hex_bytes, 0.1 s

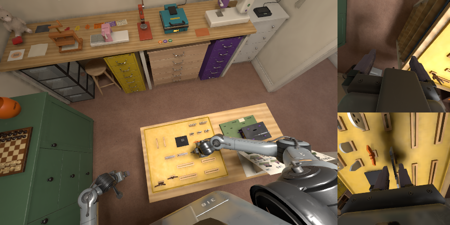R 216 941 69, 0 100 0, 21 0 -98, 28. L -308 893 -99, 0 100 0, 89 0 45, 93. Base. Head -23 69. Camera 1051, 0 93 36, 100 0 0

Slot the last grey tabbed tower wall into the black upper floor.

7FD7FF88E800800800B45800800800800800800017800800800800800
